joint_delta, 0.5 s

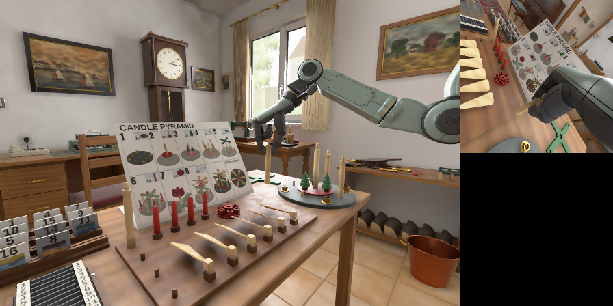R joints -35 13 108 15 -86 -21, 484 373 176, 0 1 -100, 50 86 1, 3, tips 20 39 148, 23 68 150, 8 54 76, -14 51 67. Torso joints 696. Camera -105 724 273, 92 -35 -16, -35 -94 -1

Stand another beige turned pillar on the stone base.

R663500501584451368497t503517495i502483494m500500501r500499501
